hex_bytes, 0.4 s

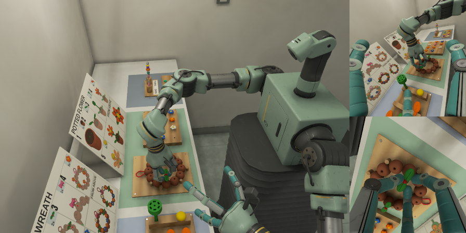R -51 792 623, 14 99 1, -98 14 -10, 16, tips 0 -17 147, 14 8 145, -14 7 145. L 73 577 401, -59 7 80, 77 -23 59, 142, tips 0 82 147, 71 -41 147, -71 -41 147. Base. Camera 871, -1 63 77, 100 1 0

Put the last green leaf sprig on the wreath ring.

81B8258778FF8F67DBFEB8008008008008008008008008008007FF801800800800000800800800800800800800800800800800800
